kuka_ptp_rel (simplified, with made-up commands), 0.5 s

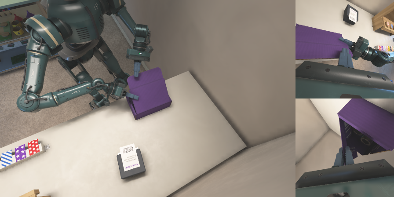R joints 55 55 -75 122 14 -40 1, 518 -113 139, 78 46 -42, -58 26 -78, 7. L joints 47 4 -32 110 47 -98 27, 470 -49 239, 33 -62 -71, -62 -71 34, 0. Torso joints 319. Base. Camera 803 -434 915, -26 40 -88, 79 61 4

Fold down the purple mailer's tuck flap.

R: GRIP(6.1)
L: PTP_REL {A1 -6.27, A2 3.66, A3 -0.02, A4 4.29, A5 1.99, A6 3.18, A7 -5.12}
